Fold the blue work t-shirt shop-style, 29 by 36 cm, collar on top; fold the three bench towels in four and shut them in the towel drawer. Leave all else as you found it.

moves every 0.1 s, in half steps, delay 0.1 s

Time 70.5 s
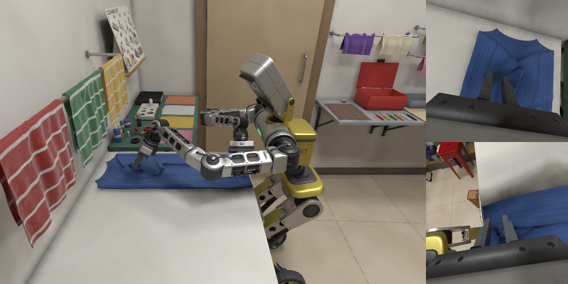C528 R535673501503577436400500496025e495650593 L417668502446584498497500600020e502640459

R498508482502500501497 L504520459499500494500
R499508484502500501500 L503518468
R500506490503500500500 L502514477500500497500
L502508487
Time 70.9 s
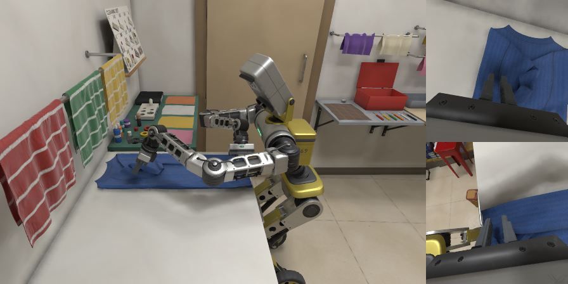C528 R535674497502578438400500496022e495650589 L419671493449586498497501600015e503642453

hold
R500500500 L500500500
hold
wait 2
R499494504502502501500 L502506504
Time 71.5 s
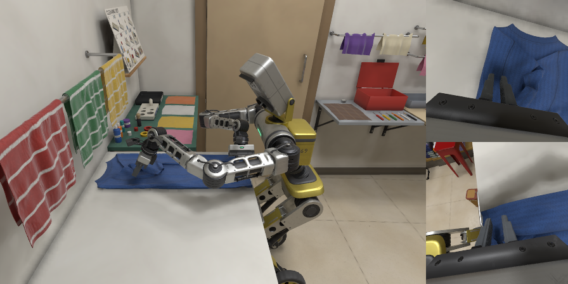C528 R535675496502579439400500496022e495650588 L419672491450586498497501600015e504643452

R498490510502504501503 L504514508501498498500
R494484515504508501500 L506522509
R491482520506510499500 L506524512
R491482523506508499500 L505524511
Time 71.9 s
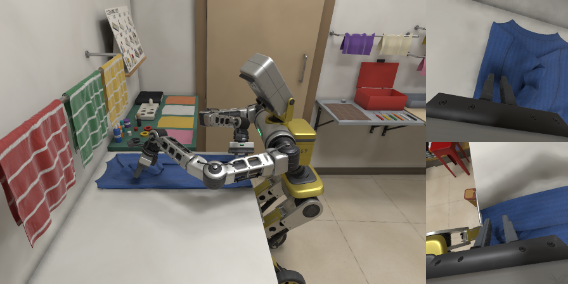C528 R533672499499581441400500501025e494647589 L420676493450587498496500600015e504645453

R490484525507508500500 L503520510
R490488525507510500500 L503518507
R490490525507510500503 L502516504
R489490526506510499500 L499514504
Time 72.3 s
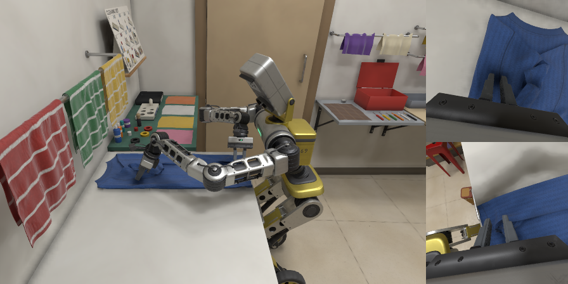C528 R532669504496583444400500508025e494644591 L420680495450587498496500600015e504647453

R486490527506510499500 L499510504
R484490530508512499500 L500508507502500501500e501500498
R483490535508514499500 L498504510e498494503
R477490543508518499500 L496500519500500503500
